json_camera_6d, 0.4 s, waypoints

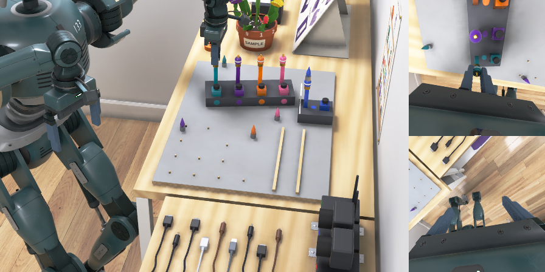R -281 -8 1497, 1 81 59, -60 48 -64, 110. L 34 -233 2061, 0 80 60, -23 58 -78, 17. Base. Camera 1967, -1 -81 -59
{"right": {"position": [-0.281, -0.008, 1.497], "rotation": [0.797, 0.353, -0.491, -0.604, 0.476, -0.639], "gripper": 0.110}, "left": {"position": [0.034, -0.233, 2.061], "rotation": [0.974, 0.139, -0.181, -0.228, 0.581, -0.781], "gripper": 0.017}, "base": [0.000, 0.000, 0.000]}

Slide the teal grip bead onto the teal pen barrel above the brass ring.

{"right": {"position": [-0.281, -0.008, 1.497], "rotation": [0.796, 0.353, -0.491, -0.605, 0.475, -0.639], "gripper": 0.110}, "left": {"position": [0.034, -0.233, 2.061], "rotation": [0.974, 0.139, -0.181, -0.228, 0.581, -0.781], "gripper": 0.032}, "base": [0.000, 0.000, 0.000]}
